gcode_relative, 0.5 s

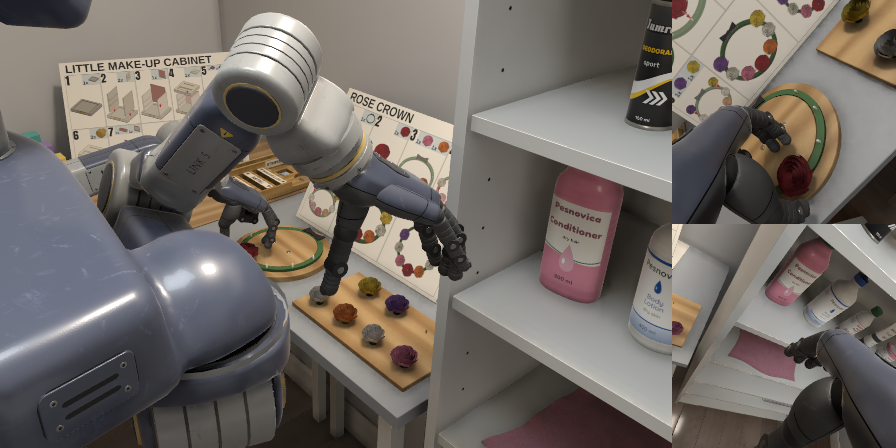R 300 -210 337, 0 0 -100, 91 -42 0, 96, tips 15 -12 123, 21 106 124, 4 106 125, -13 107 122, -28 104 102. L 557 307 56, -3 4 -100, -92 40 5, 61, tips 15 -9 124, 24 -84 125, 6 -84 125, -10 -42 60, -22 -40 55. Base. Camera -132 -530 678, 66 59 -48, 67 -75 0

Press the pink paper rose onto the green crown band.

T2 G91 G1 X-6.3 Y-72.6 Z34.0 A-0.6 B-0.3 C-1.3 S61.8
T2 M100 (thumb) 0.5 -1.7 0.6
T2 M100 (middle) 0.0 1.0 0.3
T2 M100 (ring) 0.1 1.4 5.3
T2 M100 (little) 0.7 0.1 1.7
